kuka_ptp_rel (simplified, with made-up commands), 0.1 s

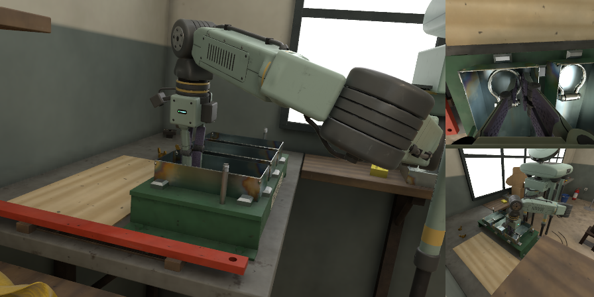R joints -76 99 73 112 -108 -98 143, 646 117 88, 2 -10 -99, -4 -99 10, 9. Torso joints 618. Base. Camera 405 762 289, 25 -94 -23, -96 -28 9

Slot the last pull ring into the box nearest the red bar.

PTP_REL {A1 -0.01, A2 -0.07, A3 0.05, A4 -0.06, A5 0.06, A6 -0.01, A7 0.08}
GRIP(18.8)
